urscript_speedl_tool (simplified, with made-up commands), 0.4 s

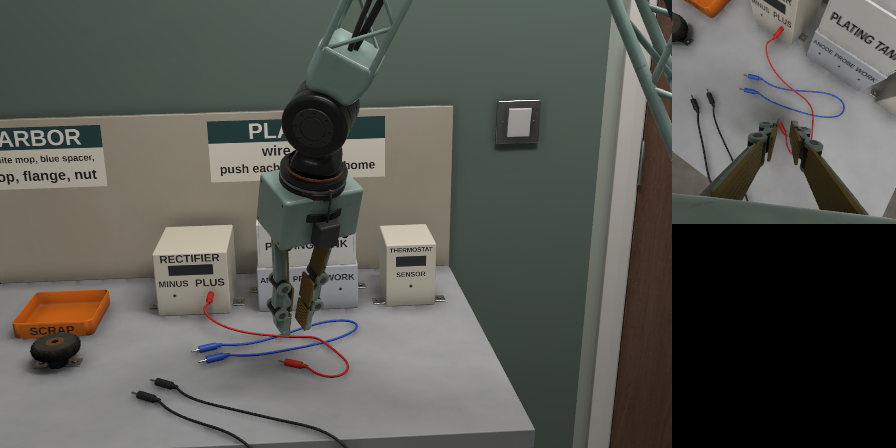R -74 493 1041, -16 95 28, 86 -1 51, 24. Base. Camera 584, -1 32 95, 100 2 0

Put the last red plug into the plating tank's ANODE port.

speedl(in_tool([-0.020, 0.005, 0.039, 0.19, -0.05, -0.57]), a=5)
rq_move(221)
set_base([0.000, 0.000, 0.000])
